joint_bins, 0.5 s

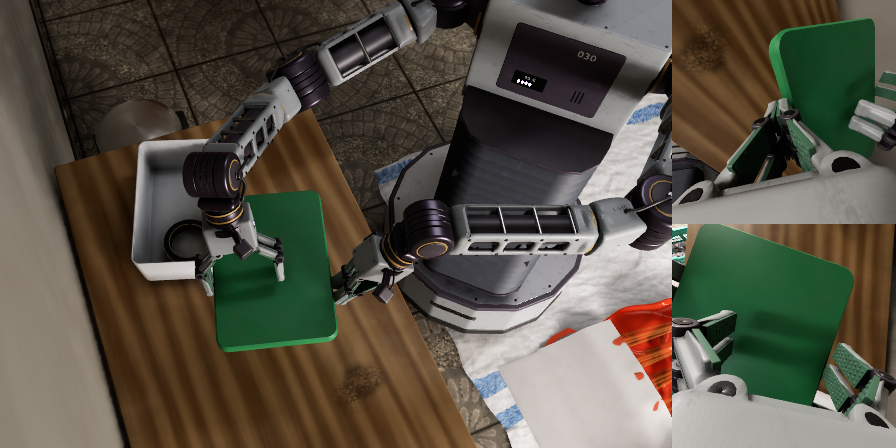R joints 67 40 -31 66 -112 101 -20, 740 -399 187, 25 31 -92, 55 -82 -13, 112. L joints 92 0 -83 62 -94 63 -86, 683 -238 176, 28 -47 -84, 42 -72 55, 0. Torso joints 188. Camera 1203 -102 1362, -47 -14 -87, -38 92 5

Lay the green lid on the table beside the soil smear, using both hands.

132 95 108 111 115 104 142 255 123 148 124 117 138 151 96 0 128
